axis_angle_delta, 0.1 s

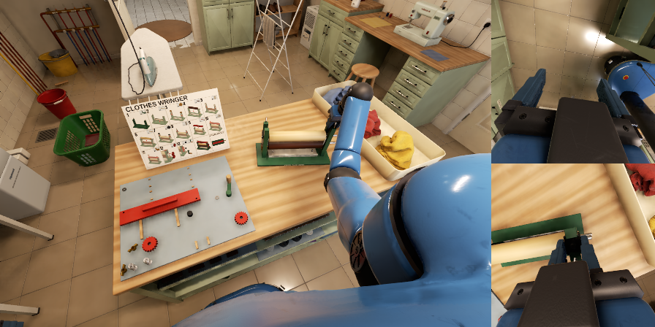R 602 -620 1024, 35 -15 -92, -33 -94 3, 29. L 321 670 842, 0 0 -100, 0 -100 0, 94. Base. Head -21 52. Camera 100 -26 1624, 57 -21 -79, -35 -94 0

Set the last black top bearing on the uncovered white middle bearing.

right position: -0.1 0.0 -1.9; rotation: -0.93 0.37 0.00 0.5; gripper: 2.0
left position: 0.0 0.0 0.0
base: 0.0 0.0 0.0
head: -0.1 0.0
